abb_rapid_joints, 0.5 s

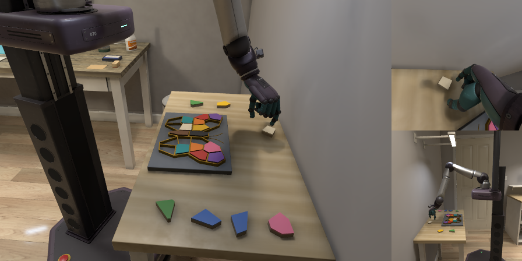R joints -16 70 19 92 71 -41 -41, 558 201 58, 0 0 -100, 95 -33 0, 35, tips 15 13 124, 15 82 126, 6 44 74, -10 41 66, -22 39 60. Torso joints 847. Base. Camera 614 -515 444, -31 78 -54, 93 38 2
MoveAbsJ [-15.6,70.0,18.7,92.0,70.7,-41.0,-41.1], vmax, fine, tool0;
g_MoveTo 35.1;
Set_thumb [15.1,12.5,124.4];
Set_index [15.0,81.6,125.7];
Set_middle [6.3,43.7,73.9];
Set_ring [-10.1,40.6,65.5];
Set_little [-21.8,39.3,59.5];
Set_torso [847.0];
Set_base [0.0,0.0,0.0];

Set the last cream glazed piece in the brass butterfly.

MoveAbsJ [-16.0,74.2,17.6,85.0,68.8,-37.1,-46.0], vmax, fine, tool0;
g_MoveTo 34.8;
Set_thumb [14.4,11.8,124.4];
Set_index [15.0,81.7,125.7];
Set_middle [6.3,44.1,73.2];
Set_ring [-10.1,40.6,65.0];
Set_little [-21.6,39.3,59.6];
